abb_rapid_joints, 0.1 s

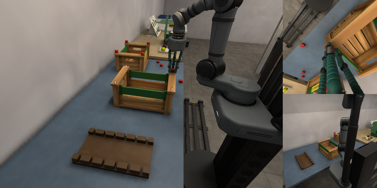R joints 20 20 -3 126 -20 67 121, 385 -210 959, -1 -2 -100, -1 100 -2, 27. Torso joints 682. Base. Camera 397 684 1361, 17 -81 -56, -97 -22 3
MoveAbsJ [20.1,20.1,-3.4,125.6,-19.5,67.4,121.1], vmax, fine, tool0;
g_MoveTo 27.4;
Set_torso [682.4];
Set_base [0.0,0.0,0.0];

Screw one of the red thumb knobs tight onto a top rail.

MoveAbsJ [15.6,27.6,-2.5,124.6,-19.5,67.2,144.3], vmax, fine, tool0;
g_MoveTo 0.0;
